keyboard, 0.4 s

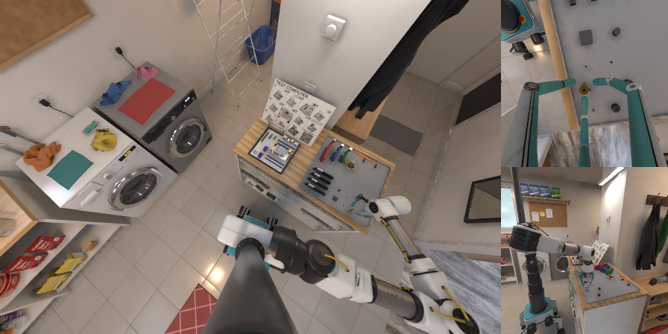R 598 1016 122, -6 100 6, 96 4 29, 40, tips 0 -27 199, 23 13 200, -23 13 199. Base. Camera 1064, -1 93 36, 100 1 0

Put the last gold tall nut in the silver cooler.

> a1 r2 w1 k1 l2
